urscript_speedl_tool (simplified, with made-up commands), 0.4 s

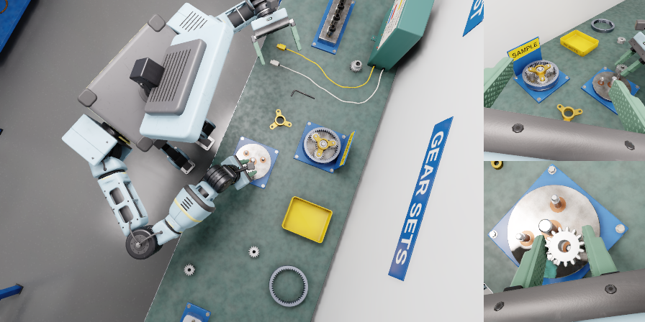R 17 1157 179, 49 82 30, 53 -1 -85, 40. L 113 921 507, 35 32 -88, -93 20 -30, 110. Base. Camera 2103, -1 98 17, 100 1 0

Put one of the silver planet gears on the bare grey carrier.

right: speedl(in_tool([-0.013, 0.001, 0.015, 0.00, 0.00, 0.00]), a=5)
right: rq_move(184)
left: speedl(in_tool([0.000, 0.000, 0.000, 0.00, 0.00, 0.00]), a=5)
left: rq_move(0)
set_base([0.000, 0.000, 0.000])
